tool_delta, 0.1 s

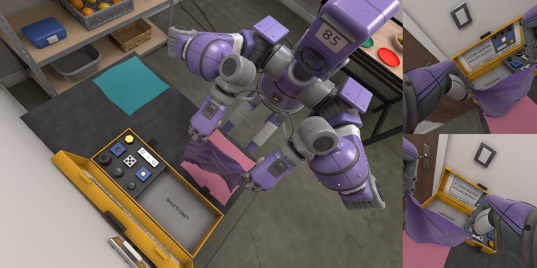R 129 565 248, 8 99 -8, -65 -1 -76, 0, tips 11 43 124, 21 46 124, 4 50 127, -12 47 122. L 257 564 140, -8 99 7, 65 0 76, 0, tips 13 -43 124, 22 -49 125, 5 -50 125, -13 -47 122. Base. Camera 1663, 19 89 41, 98 -21 0

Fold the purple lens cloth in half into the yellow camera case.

R498500512501500500501t507531484i498482491m501487493r500500500 L499500512500499500500t505468483i496520490m500509496r500499500 B500500500
